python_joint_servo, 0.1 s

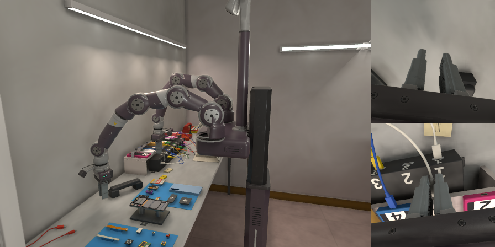R joints 0 43 29 85 0 24 0, 474 -189 922, 0 0 -100, 0 100 0, 10. L joints 16 62 25 56 0 36 -143, 533 326 872, 0 0 -100, 80 -59 0, 24. Torso joints 822. Base. Camera -132 1187 1408, 29 -94 -20, -96 -29 -1
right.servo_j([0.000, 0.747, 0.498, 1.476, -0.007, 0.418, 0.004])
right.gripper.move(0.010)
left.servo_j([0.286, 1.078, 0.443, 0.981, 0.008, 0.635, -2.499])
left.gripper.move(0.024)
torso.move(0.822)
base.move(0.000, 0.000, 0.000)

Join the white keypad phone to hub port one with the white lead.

right.servo_j([0.000, 0.781, 0.474, 1.430, -0.007, 0.454, 0.004])
right.gripper.move(0.000)
left.servo_j([0.285, 1.082, 0.441, 0.977, 0.008, 0.638, -2.498])
